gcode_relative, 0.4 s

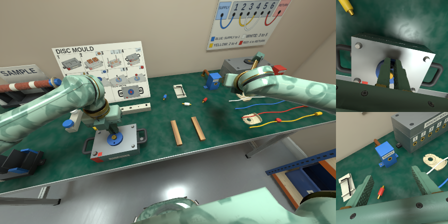R 553 -389 172, 76 -32 -56, -39 -92 -1, 77. L 454 152 86, -1 0 -100, -2 -100 0, 9. Base. Head -12 51. Camera 184 -16 487, 62 -13 -78, -21 -98 0

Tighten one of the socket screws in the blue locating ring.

T2 G91 G1 X-2.0 Y-3.8 Z-1.1 A-0.2 B-0.4 C-40.4 S0.4
